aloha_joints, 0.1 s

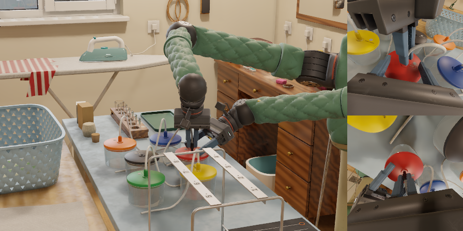R joints 119 57 -123 96 -72 98 10, 740 -467 108, -29 -12 -95, 40 -92 0, 10. L joints 97 -7 -103 92 30 -56 89, 732 -462 91, 70 -55 -45, -61 -79 0, 75. Torso joints 536. Camera 2327 248 724, -86 -42 -29, -44 90 0
[1.700, -0.119, -1.794, 1.602, 0.525, -0.985, 1.557, 0.68, 2.084, 0.996, -2.151, 1.681, -1.263, 1.717, 0.171, 0.09, 0.536]

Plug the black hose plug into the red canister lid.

[1.697, -0.122, -1.798, 1.595, 0.544, -0.981, 1.548, 0.68, 2.076, 0.995, -2.152, 1.679, -1.269, 1.710, 0.169, 0.00, 0.535]
